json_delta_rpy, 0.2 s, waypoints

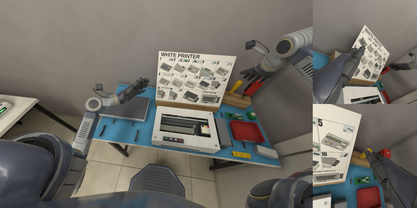R 552 -361 1060, -20 19 -96, 80 -54 -28, 29, tips 56 104 74, 26 144 97, 5 153 102, -17 145 98, -40 122 85. L 444 109 1045, -6 -100 -7, -100 5 1, 29, tips 55 -104 75, 27 -143 97, 5 -154 102, -17 -146 97, -39 -120 88. Base. Camera 106 10 1428, 60 9 -80, 15 -99 0

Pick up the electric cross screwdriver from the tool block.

{"right": {"position": {"x": 45.6, "y": -88.7, "z": 12.1}, "rotation": {"roll": -6.2, "pitch": -7.9, "yaw": 12.3}, "grip": 0.30, "thumb": {"thumb_x": -0.3, "thumb_y": -0.1, "thumb_z": 0.1}, "index": {"index_x": 0.0, "index_y": 0.1, "index_z": -0.1}, "middle": {"middle_x": 0.1, "middle_y": 0.0, "middle_z": 0.0}, "ring": {"ring_x": -0.2, "ring_y": -0.6, "ring_z": 0.6}}, "left": {"position": {"x": 0.1, "y": 0.2, "z": -0.3}, "thumb": {"thumb_x": 1.2, "thumb_y": 0.3, "thumb_z": 0.3}, "index": {"index_x": 0.7, "index_y": -0.2, "index_z": -0.1}, "middle": {"middle_x": 0.2, "middle_y": 0.5, "middle_z": 0.0}, "ring": {"ring_x": -0.1, "ring_y": -1.4, "ring_z": -1.2}, "little": {"little_x": -1.0, "little_y": -2.5, "little_z": -3.4}}, "base": {"forward": 0.4, "left": 0.7, "turn_left": 0.0}}
